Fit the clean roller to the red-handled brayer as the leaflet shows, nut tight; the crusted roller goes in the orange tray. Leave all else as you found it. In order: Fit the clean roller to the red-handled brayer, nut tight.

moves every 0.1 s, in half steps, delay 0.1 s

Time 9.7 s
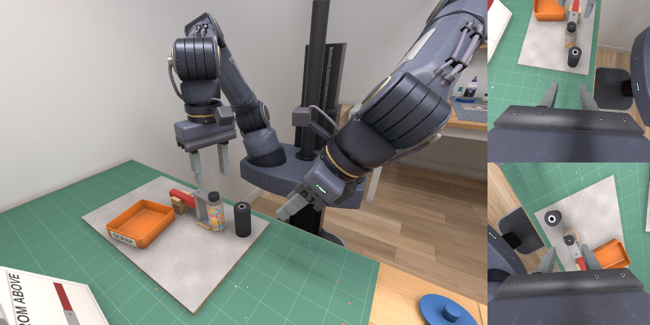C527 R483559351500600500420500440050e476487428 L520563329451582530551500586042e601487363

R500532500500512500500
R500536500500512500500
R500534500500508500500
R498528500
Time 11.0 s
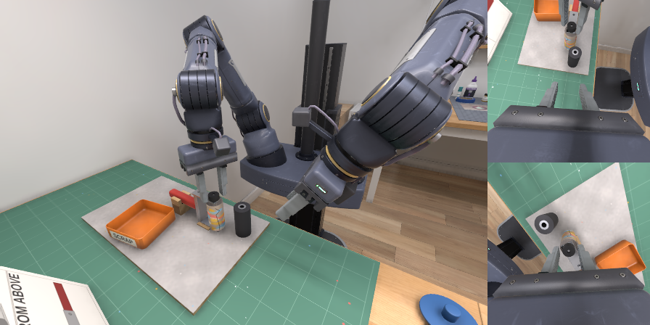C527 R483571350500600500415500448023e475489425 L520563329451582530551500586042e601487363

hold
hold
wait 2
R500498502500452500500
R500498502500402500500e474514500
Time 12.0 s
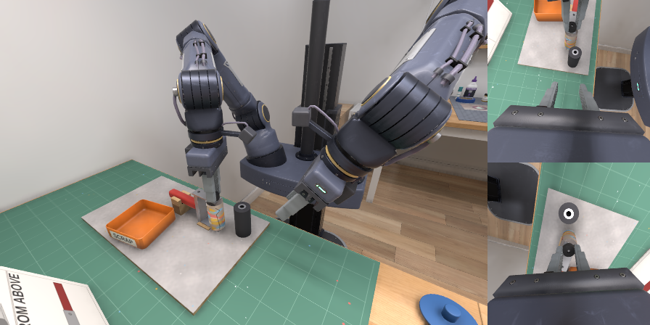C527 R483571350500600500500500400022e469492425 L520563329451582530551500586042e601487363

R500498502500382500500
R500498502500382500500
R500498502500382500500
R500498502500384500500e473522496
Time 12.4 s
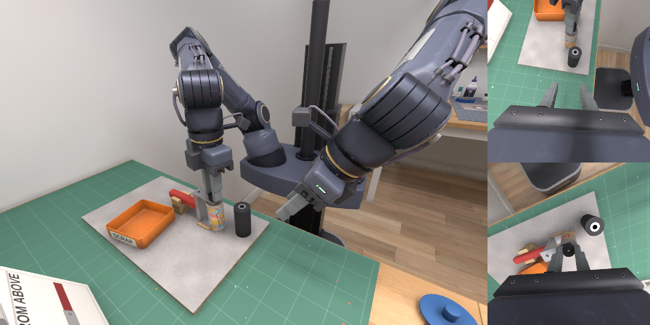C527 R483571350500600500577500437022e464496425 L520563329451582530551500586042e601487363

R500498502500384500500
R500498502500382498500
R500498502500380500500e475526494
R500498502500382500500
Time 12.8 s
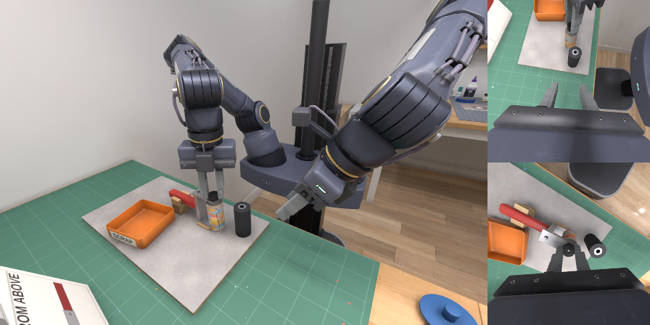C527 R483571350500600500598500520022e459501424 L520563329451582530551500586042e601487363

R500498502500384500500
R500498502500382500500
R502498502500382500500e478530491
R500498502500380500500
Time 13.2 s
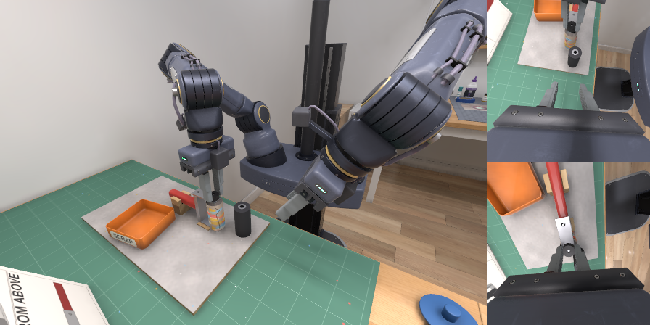C527 R483571350500600500547500588022e454506423 L520563329451582530551500586042e601487363

R500498502500384500500
R500498502500382500500e482528491
R502498502500382500500
R500498502500382500500
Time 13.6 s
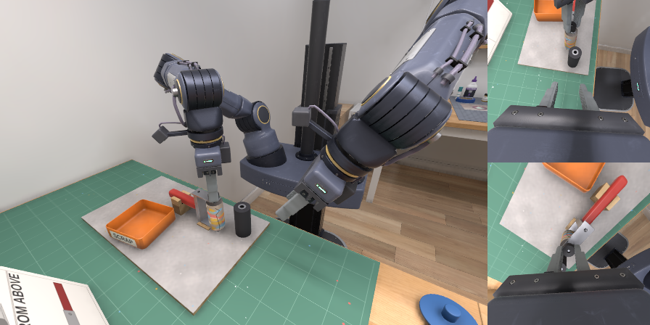C527 R483571350500600500463500593022e450512421 L520563329451582530551500586042e601487363

R500498502500380500500e486530490
R500498502500388500511
R500498502500428500500
hold
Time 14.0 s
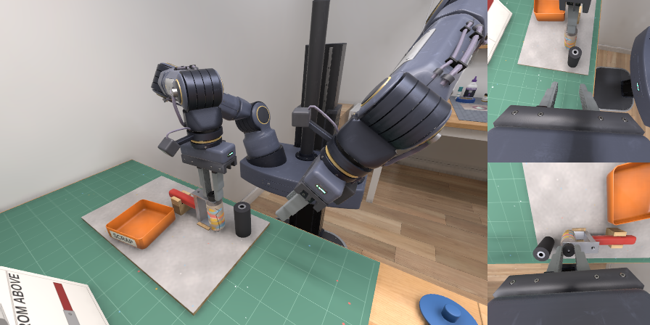C527 R483570350500600500410500543022e448516420 L520563329451582530551500586042e601487363

hold
hold
hold
R500500502500508500500
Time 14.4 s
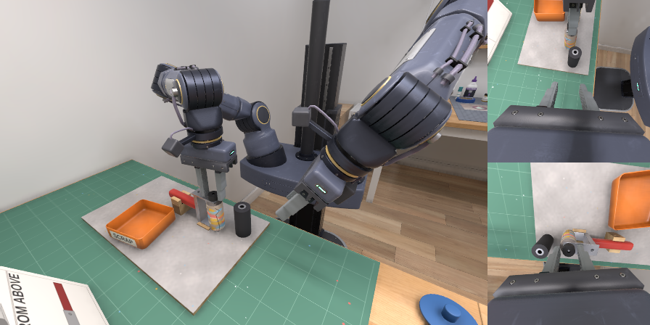C527 R483570350500600500410500543033e448516420 L520563329451582530551500586042e601487363

R500500502500548500500e502494502
R502498502500592500500
R502498502500614500500e513476506
R500498502500620500500
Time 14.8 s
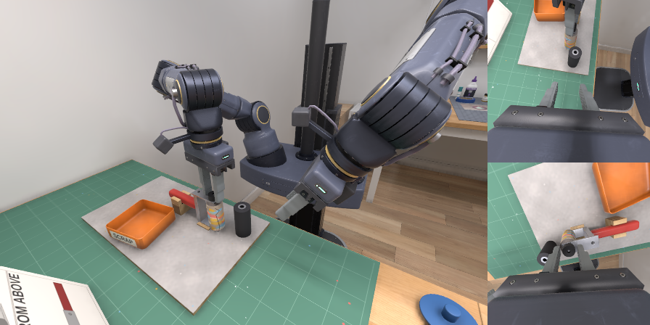C527 R483570350500600500447500585033e450513421 L520563329451582530551500586042e601487363

R500500502500618500500e515476506
R500498502500620502500
R500498502500620500500e517478503
R500498502500620500500
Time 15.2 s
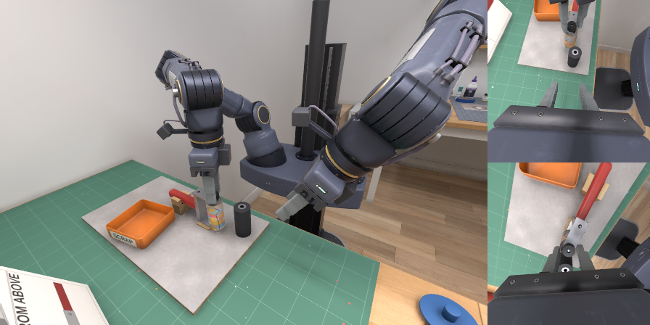C527 R483571350500600500531500595033e453507423 L520563329451582530551500586042e601487363

R500498502500620500500
R500498502500616500500e519478503
R500498502500616500500
R502500502500616500500
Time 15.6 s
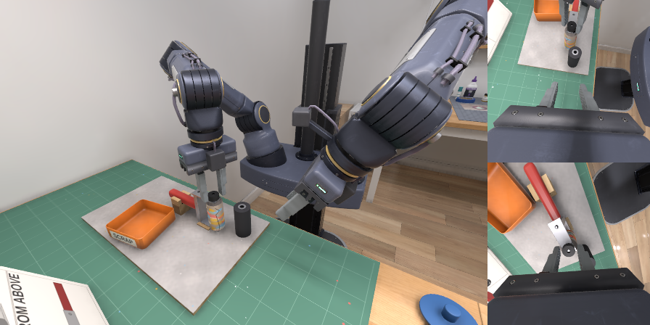C527 R483571350500600500593500536033e458502424 L520563329451582530551500586042e601487363

R500498502500618500500e518482501
R500498502500618500500
R500498502500618500500
R500498502500618500500
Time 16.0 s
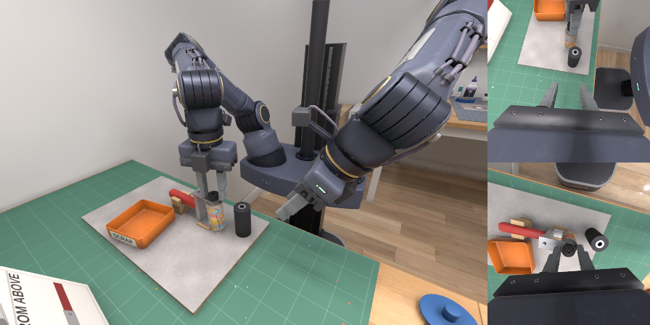C527 R483571350500600500587500451033e463497424 L520563329451582530551500586042e601487363

R500498502500618500500e520484501
R500498502500618500500
R500500502500618500500
R500500502500616500500
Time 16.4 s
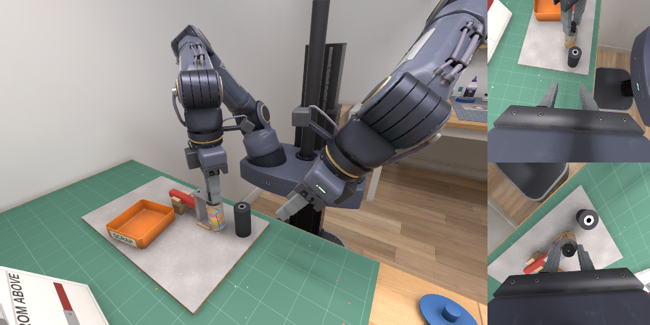C527 R483571350500600501517501402033e468493425 L520563329451582530551500586042e601487363

R500498502500618500500e520488501
R500498502500618500500
R500498502500618500500
R502498502498610500467
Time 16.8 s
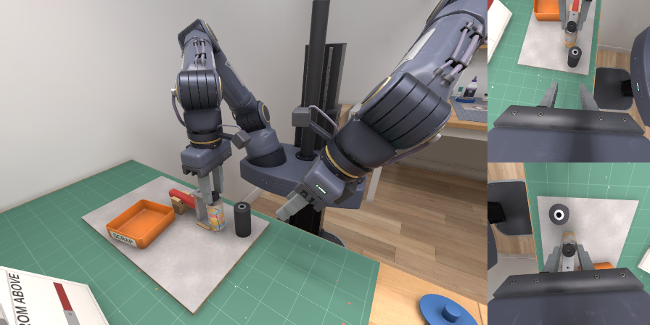C527 R483571350500600501435501424033e473490425 L520563329451582530551500586042e601487363

R502498502498568502500
R500500502500524500500
hold
R498500502500500500500
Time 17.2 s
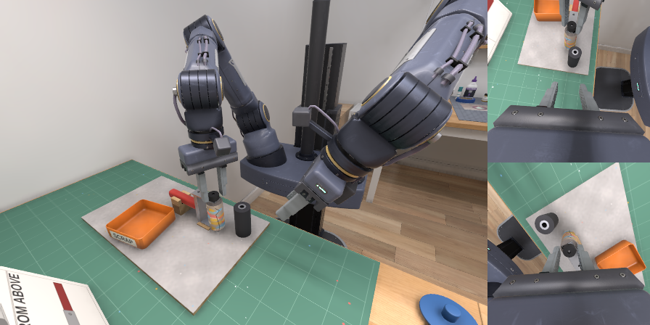C527 R483571350500600500415500448033e475489425 L520563329451582530551500586042e601487363

R500498502
hold
hold
hold
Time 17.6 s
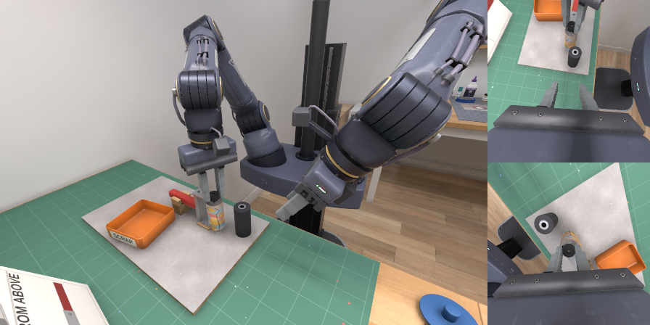C527 R483571350500600500415500448023e476489425 L520563329451582530551500586042e601487363

hold
R500498502500492500500e492506499
R500498502500452500500e482510499
R500498502500408500500
R500498502500384500500
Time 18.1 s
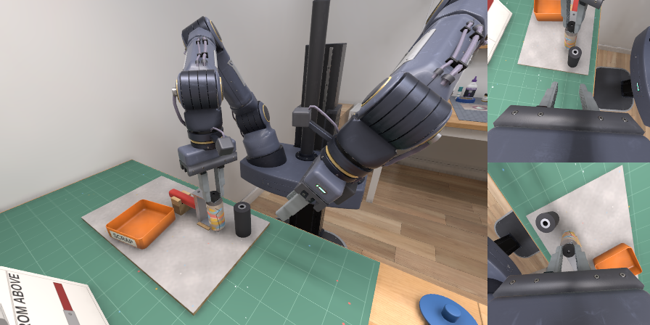C527 R483571350500600500438500422023e473490425 L520563329451582530551500586042e601487363

R500498502500380500500
R500498502500382500500e471518499
R500498502500382500500
R500498502500384498500
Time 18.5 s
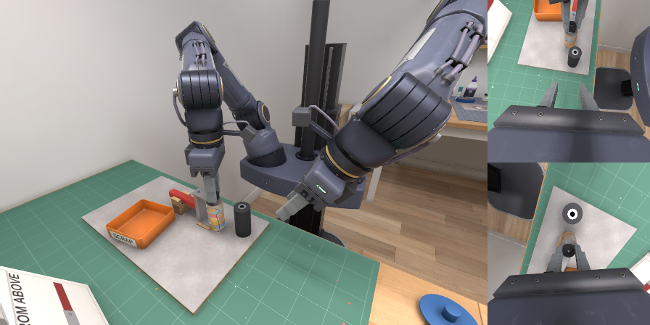C527 R483571350500600500522500402023e467493425 L520563329451582530551500586042e601487363

R500498502500382498500
R500498502500380500500e473522496
R500498502500382500500
R500498502500380500500
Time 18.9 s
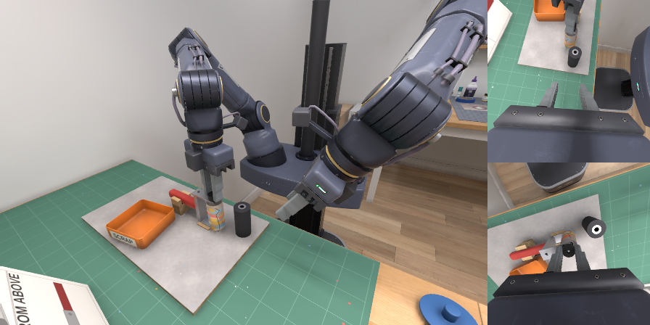C527 R483571350500600500583500444023e462497424 L520563329451582530551500586042e601487363

R500498502500380500500
R500498502500382500500e475526494
R500498502500380500500
R500498502500382500500
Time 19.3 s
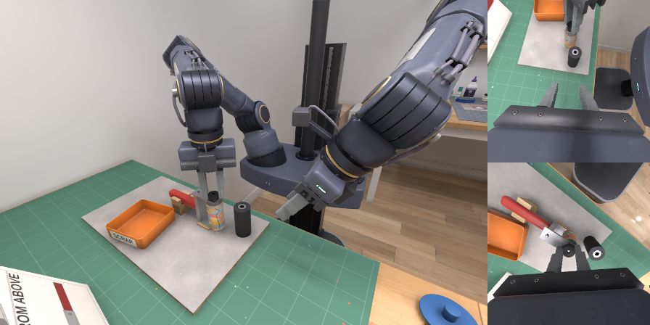C527 R483571350500600500596500529023e457502423 L520563329451582530551500586042e601487363

R502498502500380500500e481526493
R502498502500382500500
R500498502500384500500e479528493
R501498504500382500500
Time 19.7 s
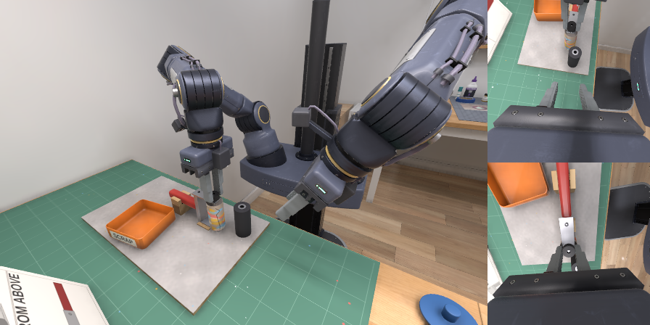C527 R483571350500600500538500593023e453507422 L520563329451582530551500586042e601487363

R501498504500380500500
R501498504500382500500e482532491
R500498502500382500500
R500498502502380500500
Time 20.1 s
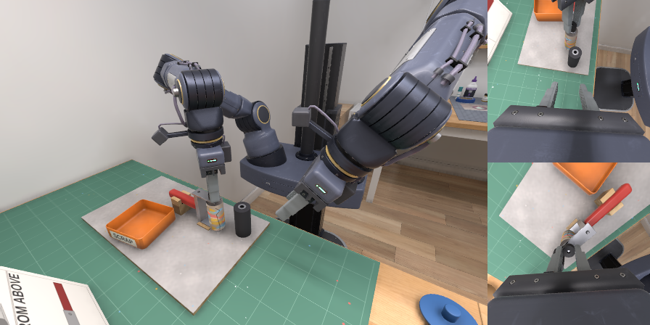C527 R483571350500600500452500588023e449513421 L520563329451582530551500586042e601487363

R500498502500392500510e488528490
R500498502500430500500
hold
R502498502500496500500
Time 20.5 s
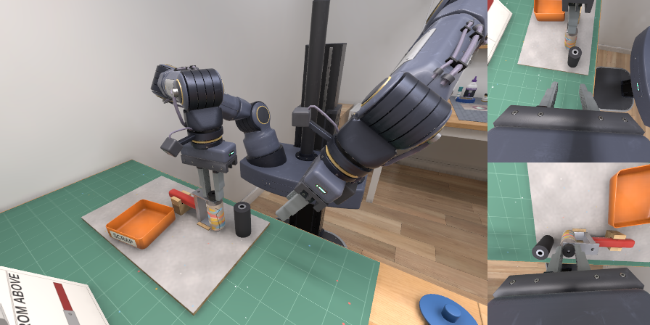C527 R483571350500600500409500542023e448517420 L520563329451582530551500586042e601487363

hold
hold
hold
hold
R500498502500550500500
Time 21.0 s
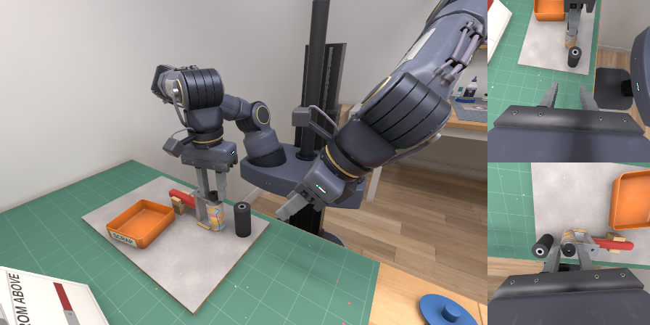C527 R483570350500600500409500542033e448517420 L520563329451582530551500586042e601487363

R500498502500598500500
R500498502500616500500e513476506
R500500502500620500500
R500500502500618500500
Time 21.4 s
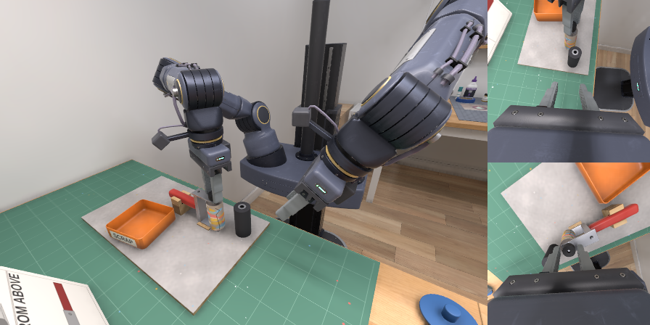C527 R483571350500600500466500594033e450511422 L520563329451582530551500586042e601487363

R502498502500618500500e515476504
R500498502500618500500
R500498502500618500500
R500498502500616500500e519478503
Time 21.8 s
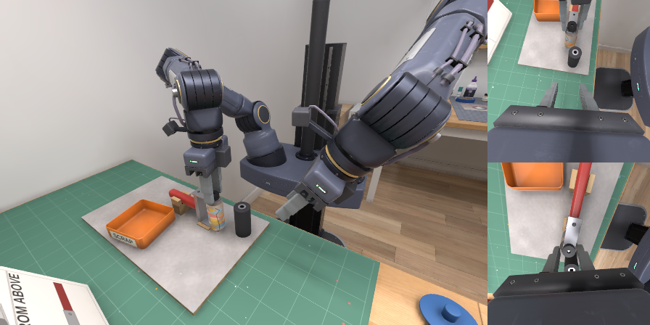C527 R483571350500600500552500586033e454505423 L520563329451582530551500586042e601487363

R500498502500618500500
R500498502500616500500
R502498502500618500500e520482501
R500498502500618500500
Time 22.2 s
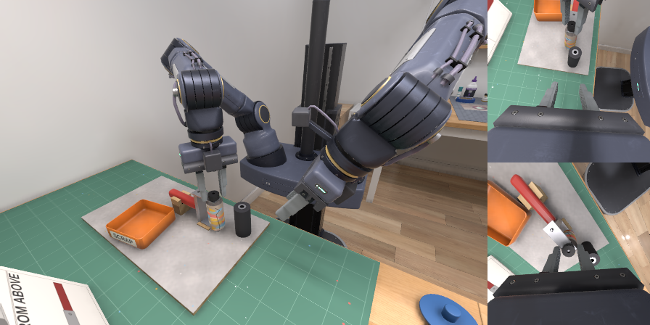C527 R483571350500600500600500505033e459500424 L520563329451582530551500586042e601487363

R500498502500618500500
R500498502500620500500
R500500502500618500500e518486499
R500498502500616500500
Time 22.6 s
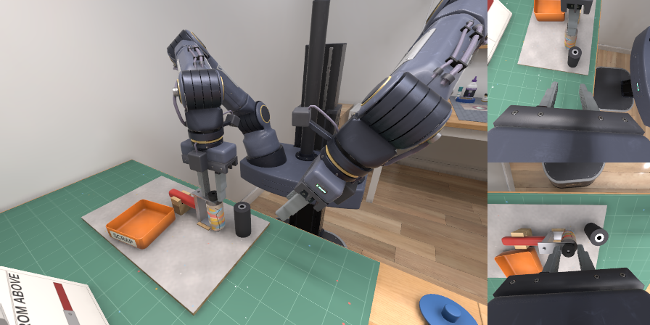C527 R483571350500600500574500433033e464496424 L520563329451582530551500586042e601487363

R500498502500618500500
R500498502500618500500
R500498502500618500500e520486501
R500498502498616500500
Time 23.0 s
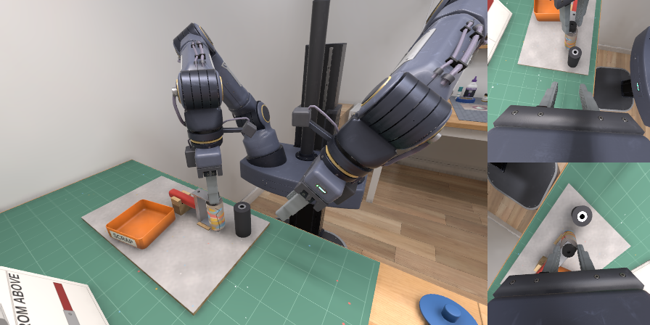C527 R483570350500600501496501400033e469492425 L520563329451582530551500586042e601487363

R500500502500620500500
R502500502500618500500
R500498500500608500467e518490499
R500498502500568500500
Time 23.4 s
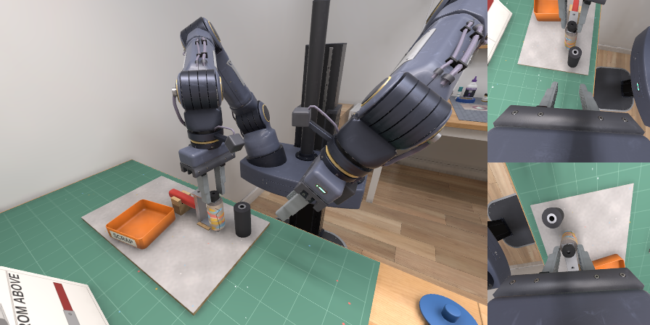C527 R483571350500600500421501439033e474489425 L520563329451582530551500586042e601487363

R500498502500524500500
hold
hold
hold
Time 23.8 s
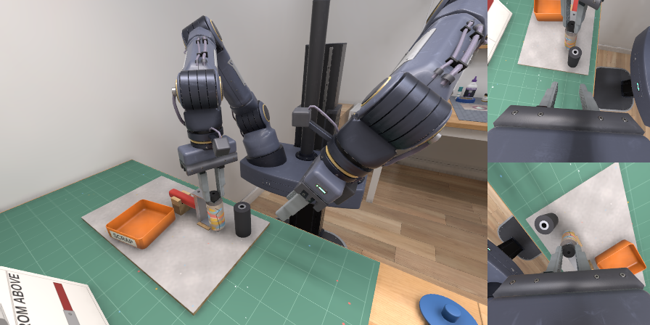C527 R483571350500600500415500448024e475489425 L520563329451582530551500586042e601487363

R501498504500492500500
R501498504500450500500
R500498502500406500500
R500498502500386500500
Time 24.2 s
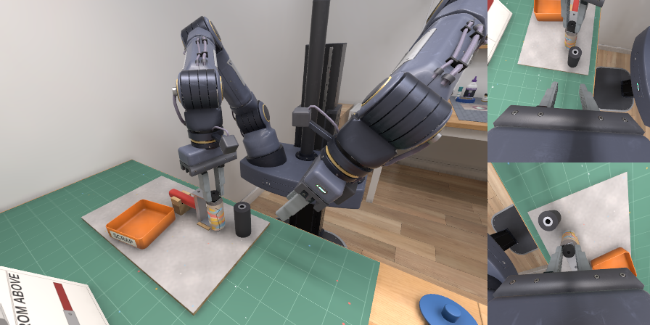C527 R483571350500600500438500421024e473490425 L520563329451582530551500586042e601487363

R498498502500382500500e471520499
R500498502500382500500
R500498502500382500500
R500498502500382500500
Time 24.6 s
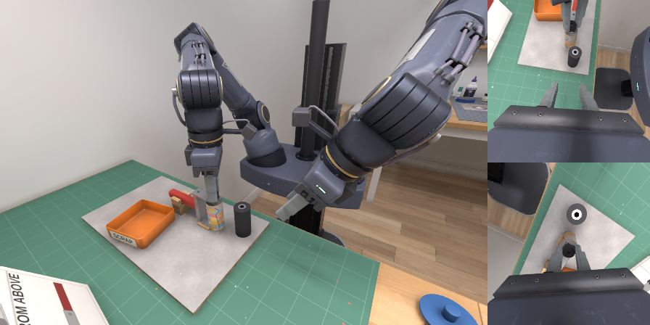C527 R483571350500600501521501402024e468493425 L520563329451582530551500586042e601487363

R500498502500380500500e471520497
R500498502500382498500
R500498502500384500500
R500498502500382500500
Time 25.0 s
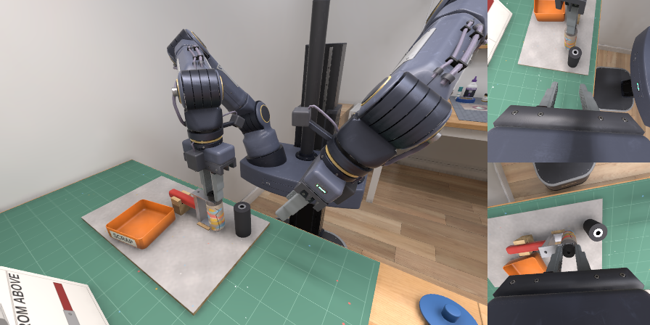C527 R483571350500600501589501454024e462497424 L520563329451582530551500586042e601487363

R500498502500380498500e473526496
R500498502500380500500
R500498502498382500500
R500498502500382500500e477528494
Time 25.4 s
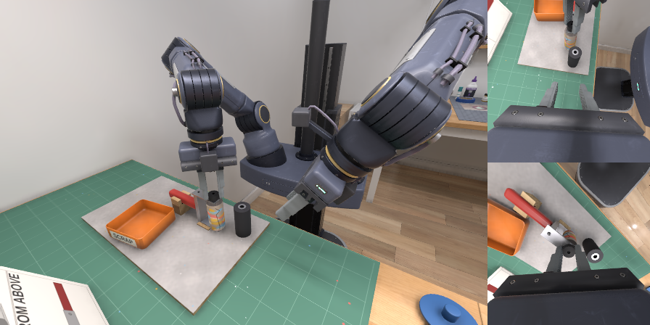C527 R483570350500600500592500539024e458502424 L520563329451582530551500586042e601487363

R502498502500380500500
R502498502500380500500
R502498502500380500500e480528491
R500498502500380500500
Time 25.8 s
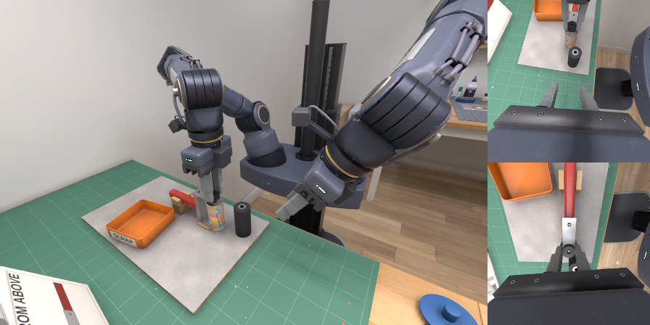C527 R483570350499600500527500596024e453507423 L520563329451582530551500586042e601487363

R500498502500382500500
R500498502500382500500e484530490
R501498504502382500500
R501498504502384500500
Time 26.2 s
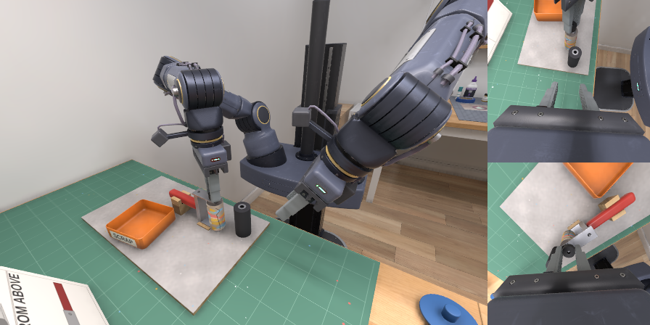C527 R483570350500600500443500582024e449513421 L520563329451582530551500586042e601487363

R501498504500390500510e486528490
R501498504500430500509
R500498502500476500500
hold
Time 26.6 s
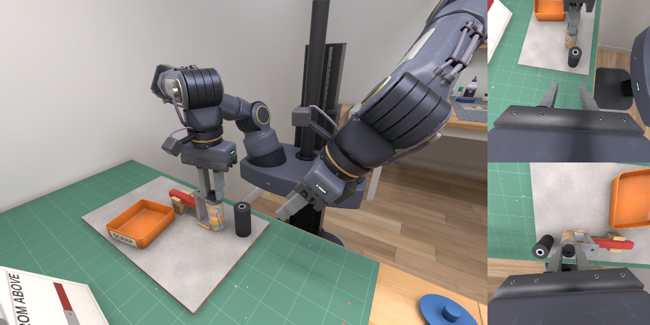C527 R483570350500600500409500542024e447517420 L520563329451582530551500586042e601487363

hold
hold
R500500502500508500500
R500500502500548500500
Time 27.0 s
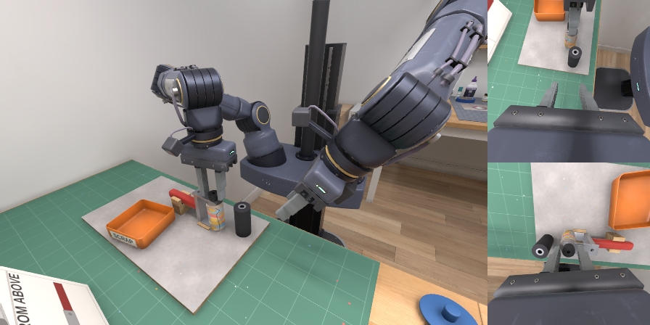C527 R483570350500600500410500544033e448517420 L520563329451582530551500586042e601487363

R502498502500592500500
R502498502500614500500e513478504
R502498502500620500500
R500498502502620500500
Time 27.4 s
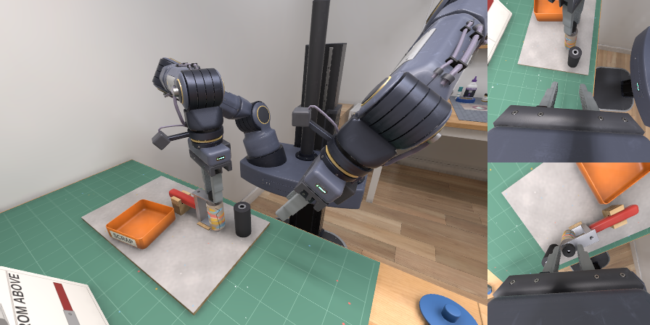C527 R483571350500600500466500594033e450512422 L520563329451582530551500586042e601487363

R500498502500620500500e517476503
R500498502500618500500
R500498502500620500500
R500498500500616500500e519478503
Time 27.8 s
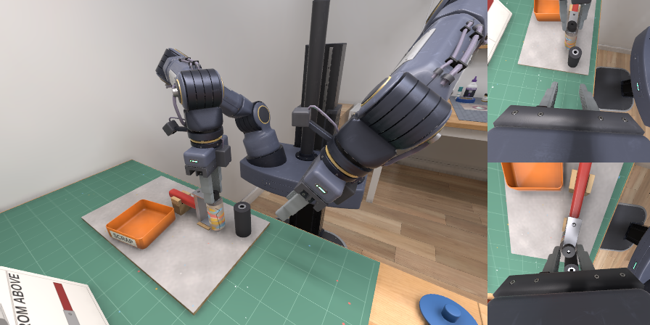C527 R483570350500600500551500586033e454506423 L520563329451582530551500586042e601487363

R500498502500620500500
R500498502500620500500
R502498502500618500500e518480501
R500498502500620500500
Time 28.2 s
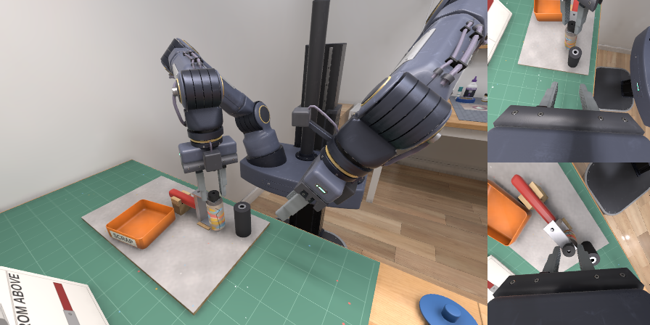C527 R483570350500600500599500515033e459501424 L520563329451582530551500586042e601487363

R500500502500618500500
R500498502500618500500
R500498502500618500500e518486501
R500498502500620500500
